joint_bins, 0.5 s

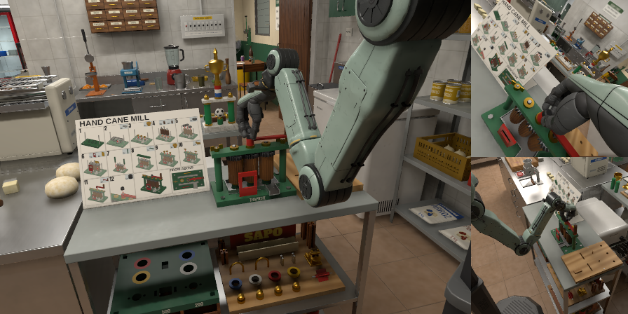R joints 25 20 122 11 -105 -9, 588 -166 188, 3 2 -100, 99 -14 2, 10, tips 19 41 148, 31 70 150, 7 70 149, -14 52 68. Torso joints 744. Camera -122 492 515, 71 -59 -39, -66 -75 -5

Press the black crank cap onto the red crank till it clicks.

128 127 127 128 130 128 30 125 102 138 131 141 133 128 139 133 128 128 128 128
